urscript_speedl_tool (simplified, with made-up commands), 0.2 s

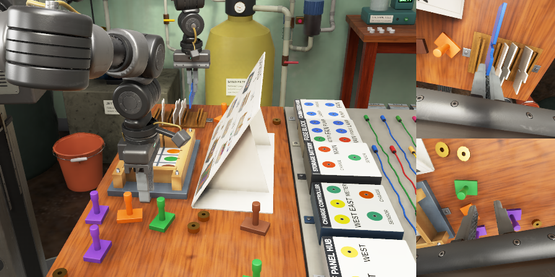R -134 502 754, 0 100 0, -10 0 -100, 29. L -56 499 1339, 0 100 0, -100 0 8, 3. Base. Camera 624, -1 45 89, 100 2 0

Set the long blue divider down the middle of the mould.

right: speedl(in_tool([0.000, 0.000, 0.000, 0.00, 0.00, 0.00]), a=5)
right: rq_move(188)
left: speedl(in_tool([0.141, 0.030, -0.001, 0.00, 0.00, 0.00]), a=5)
left: rq_move(255)
set_base([0.000, 0.000, 0.00])
